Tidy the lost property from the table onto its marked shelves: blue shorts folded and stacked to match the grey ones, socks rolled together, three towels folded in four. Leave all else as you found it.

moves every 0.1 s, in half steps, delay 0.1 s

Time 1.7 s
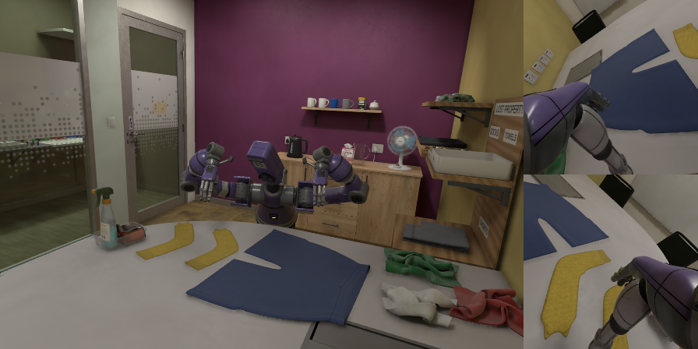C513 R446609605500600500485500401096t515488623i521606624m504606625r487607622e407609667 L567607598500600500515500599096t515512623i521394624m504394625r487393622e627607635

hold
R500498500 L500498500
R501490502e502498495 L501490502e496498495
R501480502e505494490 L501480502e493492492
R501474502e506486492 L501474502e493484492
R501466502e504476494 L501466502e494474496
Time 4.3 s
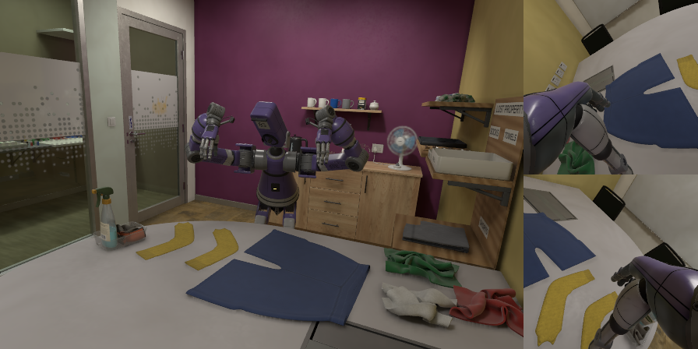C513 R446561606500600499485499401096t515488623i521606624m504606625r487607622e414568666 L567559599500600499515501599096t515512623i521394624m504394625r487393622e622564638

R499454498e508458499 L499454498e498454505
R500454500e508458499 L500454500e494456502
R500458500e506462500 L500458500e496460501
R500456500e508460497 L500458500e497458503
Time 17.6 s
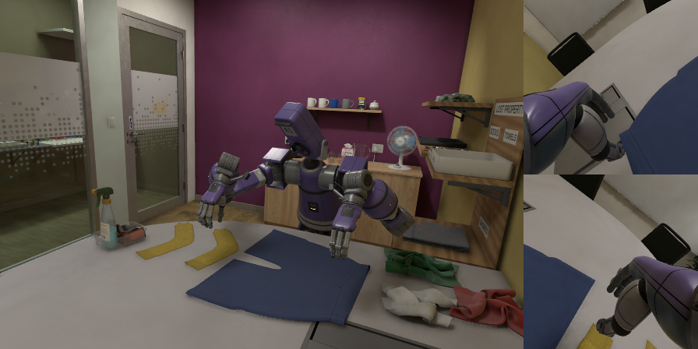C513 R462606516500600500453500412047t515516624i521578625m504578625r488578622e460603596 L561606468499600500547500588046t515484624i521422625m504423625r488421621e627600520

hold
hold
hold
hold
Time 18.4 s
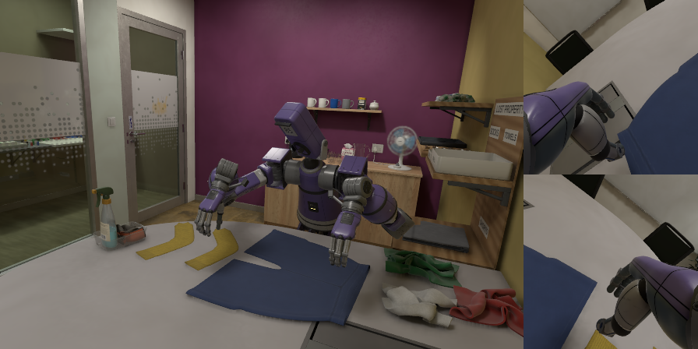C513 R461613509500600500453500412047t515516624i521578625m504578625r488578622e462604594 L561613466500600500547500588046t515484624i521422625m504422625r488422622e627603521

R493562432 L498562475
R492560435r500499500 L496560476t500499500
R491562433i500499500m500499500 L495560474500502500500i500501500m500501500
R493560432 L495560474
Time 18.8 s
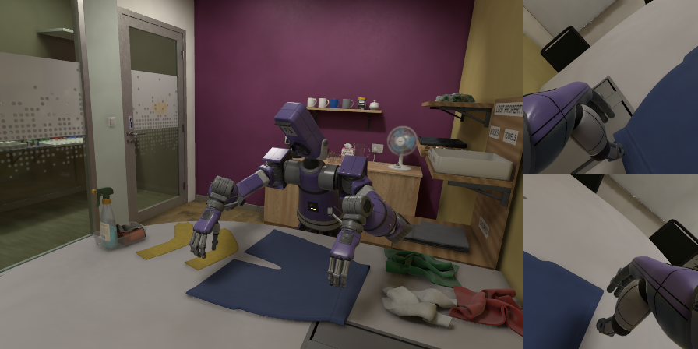C513 R459626494500600501452501412046t515516624i521578625m504578625r488578622e469605586 L560626460500600500548500588046t515483624i521422625m504423625r488422622e627608523

R493562432498502501500 L498562475
R494560436 L498560477
R496552459 L499554485
R497544484 L498544494
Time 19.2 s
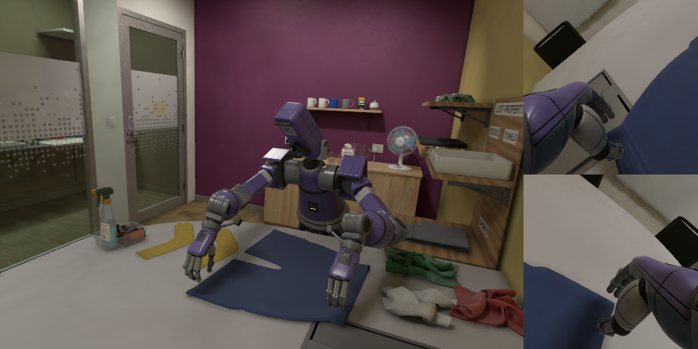C513 R458639481501600501452501413045t515516624i521577625m504577625r488577622e479602576 L559639455500600500549500587044t515483624i521423625m504423625r488422622e625612524

R497542499 L500540500
R500540500 L500538500
R502528499 L500528500
R500514500 L500514500
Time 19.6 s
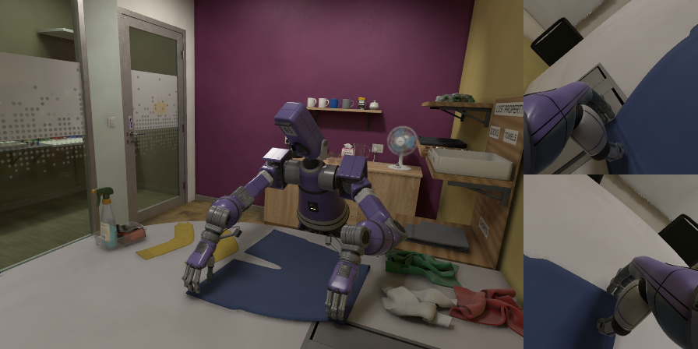C513 R457647480500600500451500413045t515516624i521577625m504577625r488577622e482604575 L559647455500600500548500587044t515483624i521423625m504423625r488422622e625616526

R500508500 L500508500
R500508500 L500508500
R500508500 L500508500
R500508500 L500508500
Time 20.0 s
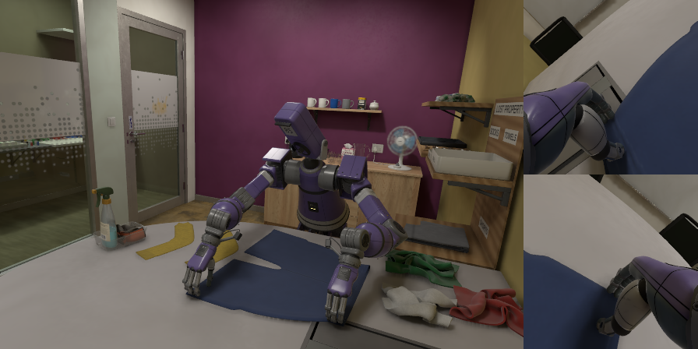C513 R457649480500600500451500413045t515516624i521577625m504577625r488577622e482605575 L559649455500600500548500587044t515483624i521423625m504423625r488422622e625617526

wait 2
Lm500499500
hold
L500502500
R500502500 L500504500
R500504500 Lm499499501
L500506500
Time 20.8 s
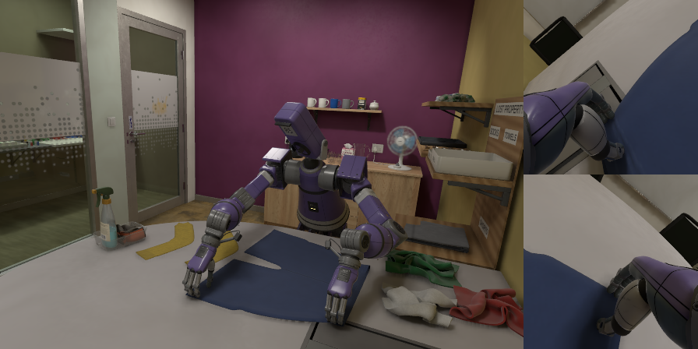C513 R457650480500600500451500413045t515516624i521577625m504577625r488577622e482605576 L559650455500600500548500587044t515483624i521423625m504423625r488422622e625617526

R500504500t500502500i500498500m500497500r500498500 Lt500498500i500502500m500502501r500503500
Rt500505500i500497500m500498500r500494500 L501506502t501493499i500504500m500501500r500506500
R501504502t501516498i500491499m500495499 L501506504t501483497i500509499m500504499
R501504504t502529493i500484497m500492498r500495500 L501506504t502473493i500515497m500508498r500505500
R501504504t504537487i499479494m500488497r500496500 L503506503t503468489i500519495m500511498r500504500
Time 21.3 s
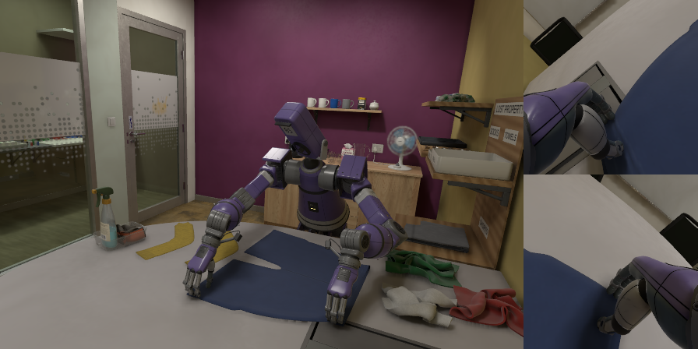C513 R458650481500600500451500413038t515521624i521573625m504574625r488573622e482606576 L559650455499600499549501587035t516476624i521427625m504425625r488427622e625618527

R501504504t503526490m500489498r500494500 L503506503t502478492i500515496m500509498r500505500
R501502504t501509497i500492498r500493500 L503502503t500493498i500507499m500506500r500506500
R501500504t500501501i500496500m500497501r500493500 L502502506t499504503i500503500r500506500e508494499
Rt499498502i500496500r500494500 Lt499506504i500502501m500502501r500506500
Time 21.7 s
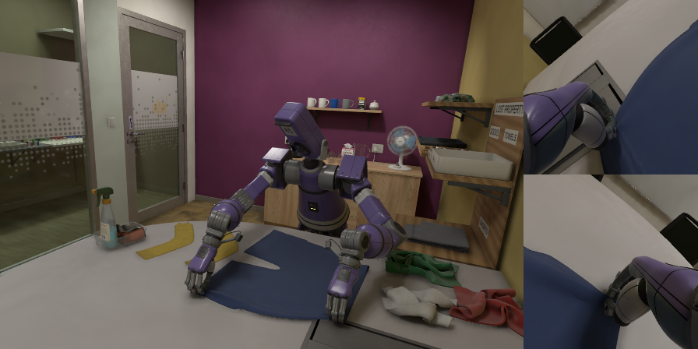C513 R458651481500600500451500413000t517546618i520560622m504562622r488566622e481607577 L560651456500600500548501587000t518450616i521441622m504436623r488433622e626618527

R501500504t499496502i500498500m500499501 L503502503t499507504i500500501r500505500
R501502504t499495503i500498501r500496500 L503502503t499506503m500501501r500504500
R501502504t499495503i500499501 L503504503t499505502i500499501r500504500
R501502504t499498501i500499500m500499500 L501504504t500502501i500500501
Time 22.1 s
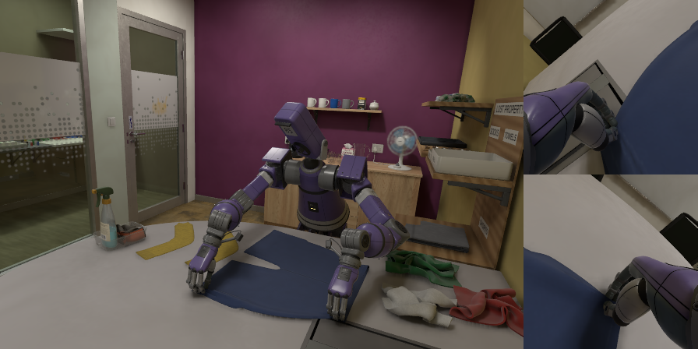C513 R458651482500600500451500413002t517542620i521559623m504561624r488560622e481608578 L560650457500600500548501587002t516458621i521442623m504438624r488440622e627617527

R501502504t500505499i500495499m500497500r500498500 L502504506t500495499i500503500m500502500
R501502504t500508497i500494498m500496499r500498500 Lt501491497i500506498m500504499
R503502503t501514494i500490496m500494498 L503506503t502483493i499510496m500507498r500501500
R501502504t502518492i499487495m500494498r500498500 L503504503t502482491i499512495m500507498r500502500
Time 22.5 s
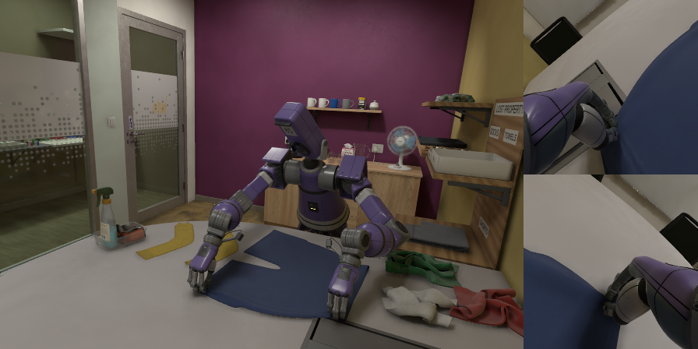C513 R459651483500600500451500413000t517543621i521557624m504559624r488557622e480609578 L560650458499600500548501587000t516456621i521444624m504440624r488442622e628617527

R501502504t502523488i499484493m500493497 L504504505t503479489i499514494m501508497
Rt503525486i499482492m500493497 Lt503480489i499515494m501508497r500502500
R501502504t503527485i499480492m500492497r500499500 L503502503t504481489i499517493m500507498r500502500
Rt503527484i499480491r500499500 L503504503t500513506i501497502m499497503
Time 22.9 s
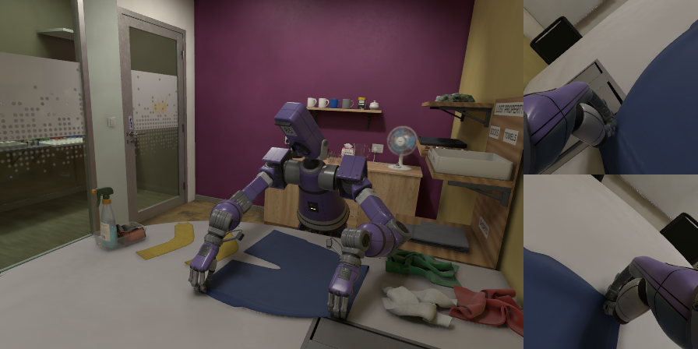C513 R459651484500600500451500413000t517544621i521558624m504556623r488555622e479610579 L561650458499600500548500587000t515449618i520444624m504445622r488444622e629617527

R501502502t504528484i499479491m501492497r500498500 L503504501t501509506i502501501m500500502r500505500
Ri503478491m501492497 Li502502501m500502502r500505500
Rt505529484 Lt501501503i501503501r500505500
Ri500477490m500491496r500499500 Lt500498501i500504501m500504501r500505500
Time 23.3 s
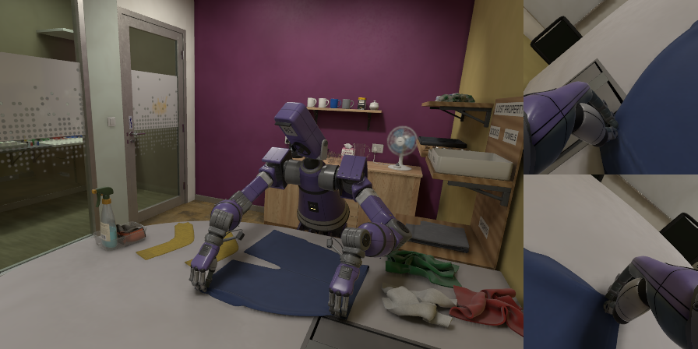C513 R459651484500600500451500413000t517544621i520558625m504555623r488554622e479611580 L561650459500600500548501588000t515457624i521445625m504446625r488449622e630617528

Rr500499500 Lt501496500i500505500m500505500
Rt505530483 Li500507499m500506500
Rr500499500 Lt502488496i499509497m500504498
Lt504472487i498517492m501507495
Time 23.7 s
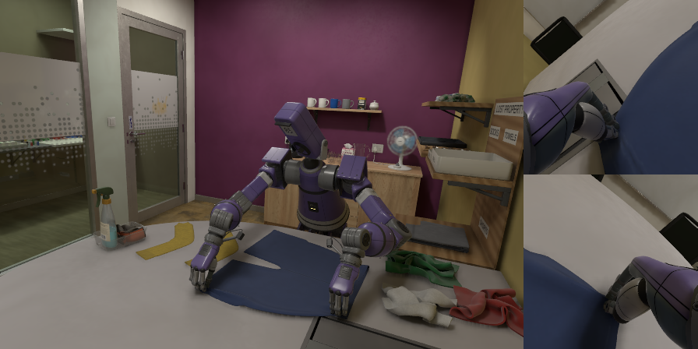C513 R459650484500600500451500413000t516544621i519558625m503554623r488552622e479611580 L561650459499600500548501587000t514458625i521448626m504450626r488453622e629617528

Ri501476489r500499500 Lt506459477i497524487m501510493
Lt507461477i497524487
L499504498t505474486i497517492m501505497r499497500
L499502496t503495497i498506497m502500499r500496499
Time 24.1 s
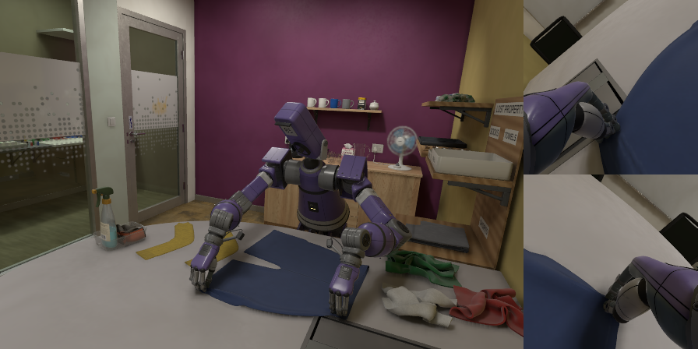C513 R459650484500600500451500413000t516544622i519558625m503553623r488551622e479611580 L561651459500600500548500588000t513448622i522451625m502452624r488453622e630617528

L498502494t502514502i500490501m501492501r500490500
L496502495t502510502i500497500m501496501r500495500
L496502495t502515503i500492500m500490502r500492500
L497502492t502512503i499495500m500493502r500497500
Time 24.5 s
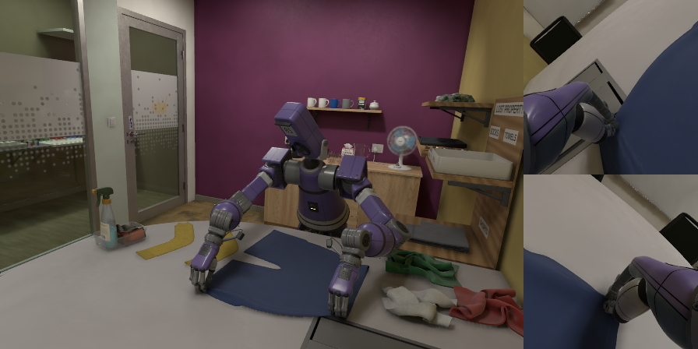C513 R459650484500600500451500413000t517544622i519558625m503553623r488551622e479611580 L561650458500600500548500587000t513451621i522447625m503449623r488446621e629617527

L497502492t502517503i500488500m500486502r500493500
Lt501506501i499492501m501491502r500498500
L496504495t500508500i499488500m501486501r500494500
L496504495t500506500m501490501r500496500
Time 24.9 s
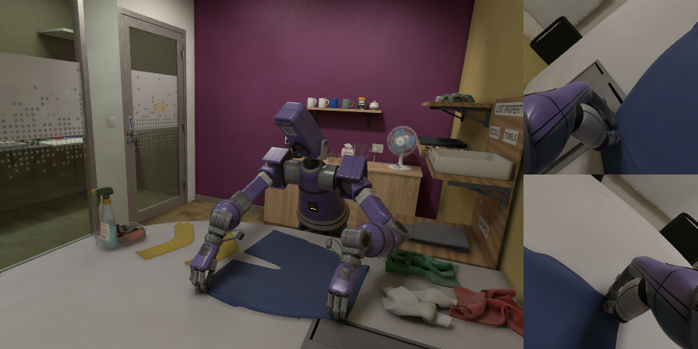C513 R459650484500600500451500413000t517544622i519558625m503553623r488551622e479611580 L560650457500600500548500587011t515465624i521439624m504440624r488440621e628617527

L496504495t500511500i500487500m501485501r500491500
Rm502492496 L498502494t500508500m501489501r500495500
L497502492t500513500i500488500m501486501r500492500
L495502493t500510500m500488501
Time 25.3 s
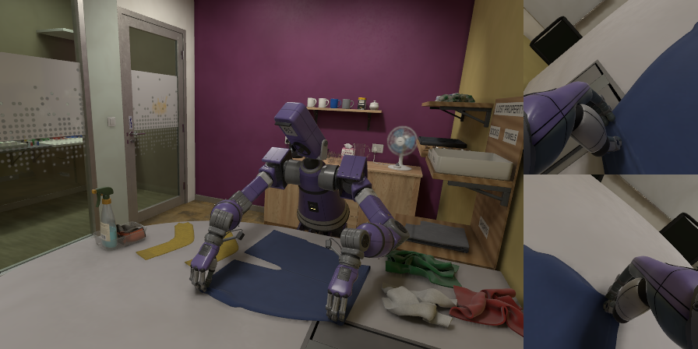C513 R459650484500600500451500413000t517544622i519558625m503553623r488551622e479611580 L560650456500600500548500587030t515474624i521428624m505429624r488432621e627617527

L496502495t500511500i500488500m500485500r500491500
L498500494t500505500m499489500
L497492497498500501500i500493500m499490500r500494500
L496482499496500501500t500502500r500496500
